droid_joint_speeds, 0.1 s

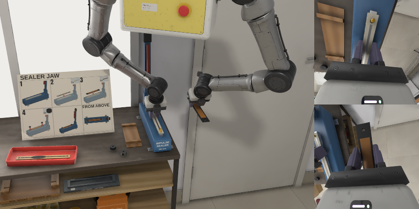R joints 12 32 -77 99 -13 -50 -119, 307 -75 154, 51 27 -82, 46 -89 0, 33. L joints 29 24 -106 91 8 -73 -51, 241 108 94, 27 14 -95, 48 -88 0, 21. Torso joints 692. Base. Camera -1198 -265 979, 85 21 -49, 26 -97 3

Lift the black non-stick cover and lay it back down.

[0.00, 0.00, 0.00, 0.00, 0.00, 0.00, 0.00, 0.74, 0.00, 0.00, 0.00, 0.00, 0.00, 0.00, 0.00, 0.53, 0.000, 0.000, 0.000, 0.00]
